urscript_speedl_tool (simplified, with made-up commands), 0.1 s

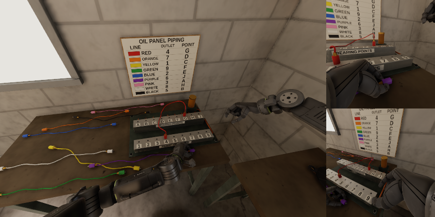R 307 396 371, -57 79 -24, -28 8 96, 17, tips 13 19 104, 13 60 105, 5 36 62, -8 34 56, -18 33 50. L 134 563 300, 67 71 20, 16 13 -98, 3, tips 17 -28 104, 13 -51 105, 6 -37 56, -8 -34 51, -18 -33 46. Base. Head 0 42. Camera 572, 0 67 74, 100 0 0

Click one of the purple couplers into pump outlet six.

right: speedl(in_tool([0.000, 0.000, 0.000, 0.00, 0.00, 0.00]), a=5)
right: rq_move(202)
right: set_thumb([0.000, 0.000, 0.000])
right: set_index([0.000, 0.000, 0.000])
right: set_middle([0.000, 0.000, 0.000])
right: set_ring([0.000, 0.000, 0.000])
right: set_little([0.000, 0.000, 0.000])
left: speedl(in_tool([0.022, -0.002, -0.017, -0.08, -0.05, 0.07]), a=5)
left: rq_move(255)
left: set_thumb([0.000, 0.000, 0.000])
left: set_index([0.000, 0.000, 0.000])
left: set_middle([0.000, 0.000, 0.000])
left: set_ring([0.000, 0.000, 0.000])
left: set_little([0.000, 0.000, 0.000])
set_base([0.000, 0.000, 0.00])
set_head([0.00, 0.00])
